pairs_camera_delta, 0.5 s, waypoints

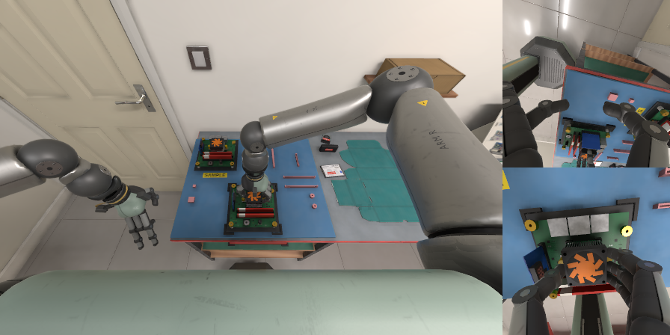R 12 108 659, 1 58 82, 100 0 -1, 58, tips 0 -39 145, 23 37 147, 0 37 147, -23 37 147. L -328 156 573, 17 55 82, -17 -80 57, 46, tips 0 33 129, 23 -103 129, 0 -31 131, -23 -102 129. Base. Head 0 54. Camera 691, 0 -58 -81

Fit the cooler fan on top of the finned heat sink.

R: position x=+0 y=+6 z=+8 rotation rx=+0.0 ry=+0.9 rz=-0.6 grip=-16 thumb thumb_x=+0 thumb_y=+35 thumb_z=-11 index index_x=+0 index_y=-19 index_z=-4 middle middle_x=+0 middle_y=-18 middle_z=-3 ring ring_x=+0 ring_y=-19 ring_z=-4 | L: position x=+1 y=+0 z=+0 rotation rx=+0.1 ry=+0.0 rz=+0.2 grip=+1 thumb thumb_x=+0 thumb_y=+0 thumb_z=+0 index index_x=+0 index_y=+0 index_z=+0 middle middle_x=+0 middle_y=+0 middle_z=+0 ring ring_x=+0 ring_y=+0 ring_z=+0 | base forward=+0 left=+0 turn_left=+0.0
